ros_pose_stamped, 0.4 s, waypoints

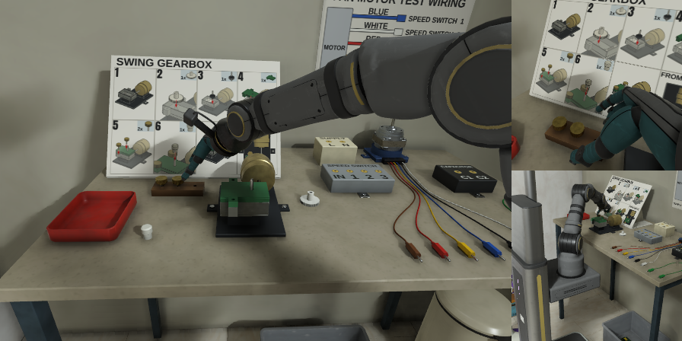R 538 410 919, 6 62 -79, 100 -5 3, 46, tips 13 -1 105, 13 79 106, 5 36 62. Base. Camera -33 319 1179, 90 -8 -42, -7 -100 4
pose: {position: {x: 0.5385, y: 0.4103, z: 0.9186}, orientation: {x: -0.682, y: -0.654, z: -0.247, w: 0.215}}
gripper: {position: 0.0462}
thumb: {thumb_x: 0.0128, thumb_y: -0.0011, thumb_z: 0.1045}
index: {index_x: 0.0127, index_y: 0.0791, index_z: 0.1058}
middle: {middle_x: 0.0054, middle_y: 0.0363, middle_z: 0.0619}
base: {forward: 0.0000, left: 0.0000, turn_left: 0.000}

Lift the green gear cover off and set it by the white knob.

pose: {position: {x: 0.4414, y: 0.2893, z: 0.9581}, orientation: {x: -0.675, y: -0.668, z: -0.237, w: 0.205}}
thumb: {thumb_x: 0.0132, thumb_y: -0.0010, thumb_z: 0.1045}
index: {index_x: 0.0127, index_y: 0.0794, index_z: 0.1058}
middle: {middle_x: 0.0054, middle_y: 0.0363, middle_z: 0.0621}
base: {forward: 0.0002, left: 0.0002, turn_left: 0.000}
